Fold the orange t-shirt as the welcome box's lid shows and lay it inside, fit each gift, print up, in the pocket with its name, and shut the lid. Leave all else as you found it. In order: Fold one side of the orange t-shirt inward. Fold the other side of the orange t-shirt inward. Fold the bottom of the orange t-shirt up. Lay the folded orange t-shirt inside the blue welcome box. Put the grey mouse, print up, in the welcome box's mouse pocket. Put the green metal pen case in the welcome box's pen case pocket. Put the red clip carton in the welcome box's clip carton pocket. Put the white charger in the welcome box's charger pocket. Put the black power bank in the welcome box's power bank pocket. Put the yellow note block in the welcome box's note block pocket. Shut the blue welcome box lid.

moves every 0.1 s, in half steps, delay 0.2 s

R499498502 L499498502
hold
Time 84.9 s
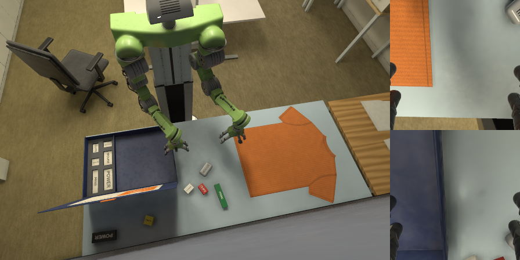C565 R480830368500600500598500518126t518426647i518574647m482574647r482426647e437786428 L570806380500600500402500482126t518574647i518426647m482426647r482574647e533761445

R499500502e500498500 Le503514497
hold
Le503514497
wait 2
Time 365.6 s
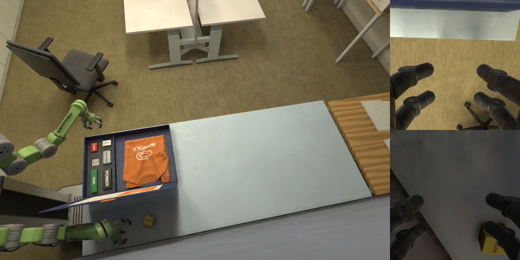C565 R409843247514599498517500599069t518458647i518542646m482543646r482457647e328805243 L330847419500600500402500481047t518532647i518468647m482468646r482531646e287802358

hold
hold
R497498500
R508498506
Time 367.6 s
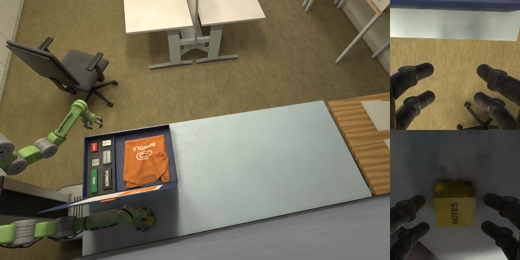C565 R439853261523597494523500597063t518460647i518539646m482539646r482461647e348796251 L331848419500600500402500481047t518532647i518468647m482468646r482531646e287802358

hold
hold
R498502499t500501500i500499500m500499500r500501500
Rt500503500i500497500m500497500r500503500
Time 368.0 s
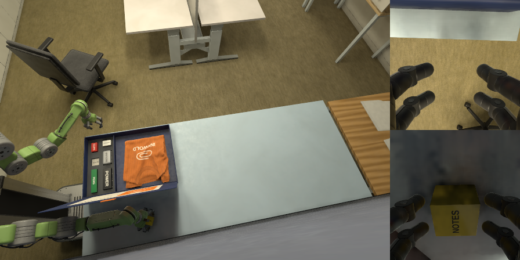C565 R440855261524597494523500597066t518459647i518541646m482541646r482459647e348796251 L331848419500600500402500481047t518532647i518468647m482468646r482531646e287802358

R498502499t500505500i500495500m500495500r500505500
Rt500505500i500495500m500495500r500505500
Rt500505500i500495500m500495500r500505500
Rt500505500i500495500m500495500r500505500
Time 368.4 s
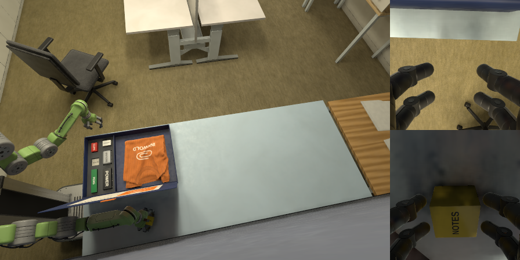C565 R440856261524597494523500597059t518463647i518538646m482537646r482463647e349796251 L331848419500600500402500481047t518532647i518468647m482468646r482531646e287802358

Rt500505500i500495500m500495500r500505500
Rt500505500i500495500m500495500r500505500
Rt500505500i500495500m500499500r500505500
Rt500503499m500496499r500504499
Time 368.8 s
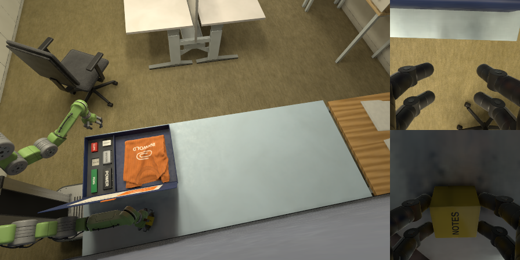C565 R440856261524597494523500597048t518469647i518532647m482532647r482468647e349796251 L331848419500600500402500481047t518532647i518468647m482468646r482531646e287802358

Rt500507498i500489498m500489498r500510498
Rt500511497i500483496m500482496r500516496
Rt500512497i500482495m500482495r500517495
Rm500483496
Rr500517496
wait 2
R496486499
R491474498
R481466495500496500500
R468464492500492500500
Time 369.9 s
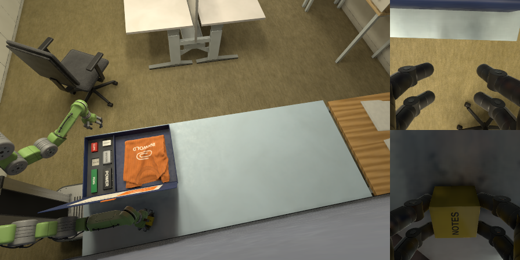C565 R439854261524597494523500597045t518470646i518531646m482530646r482470646e348796251 L331848419500600500402500481047t518532647i518468647m482468646r482531646e287802358

R447468486500488500500
R430472482500486500500
R421482480500484500500
R423492481499484502500
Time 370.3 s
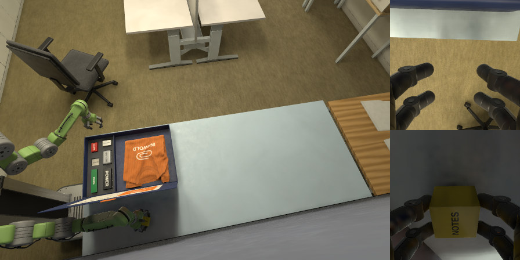C565 R431848259525597496517500599045t518470646i518531646m482530646r482470646e339802249 L331848419500600500402500481047t518532647i518468647m482468646r482531646e287802358

R423498481500484503500
R424498482500482503500
R424498482499482502500
R423500484499482502500
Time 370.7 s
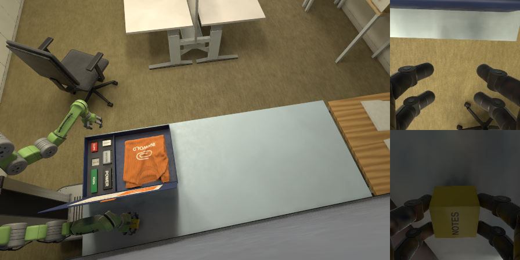C565 R416846256525597499505499600045t518470646i518531646m482530646r482470646e325809246 L331848419500600500402500481047t518532647i518468647m482468646r482531646e287802358

R422500485500482503500
R422500485500482503500
R429500486500484500500
R438500488500486500500
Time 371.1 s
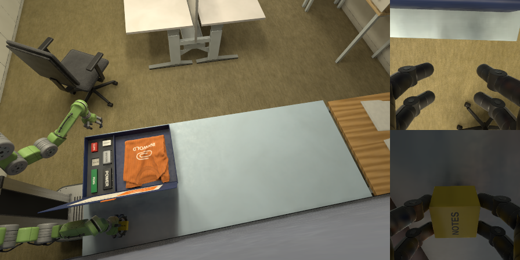C565 R400846253525597502492500600045t518470646i518531646m482530646r482470646e311813243 L331848419500600500402500481047t518532647i518468647m482468646r482531646e287802358

R452500492499488502500
R465502495500492503500
R483500496
hold
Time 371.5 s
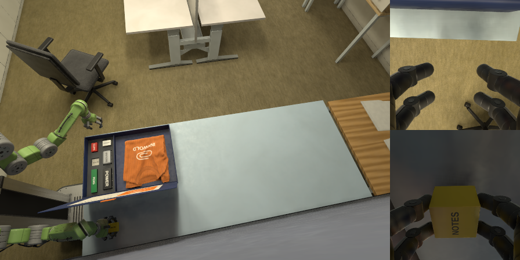C565 R388846251525597504483500598045t518470646i518531646m482530646r482470646e301814242 L331848419500600500402500481047t518532647i518468647m482468646r482531646e287802358

R498500499
hold
B499500500
B493501500
